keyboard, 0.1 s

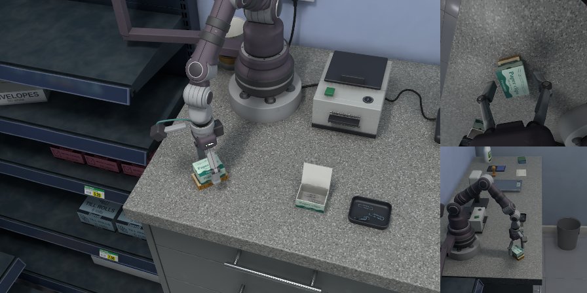R -89 784 700, 0 100 0, -41 0 91, 64. Camera 1733, -6 72 69, 100 8 0

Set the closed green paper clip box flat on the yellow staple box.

> r5
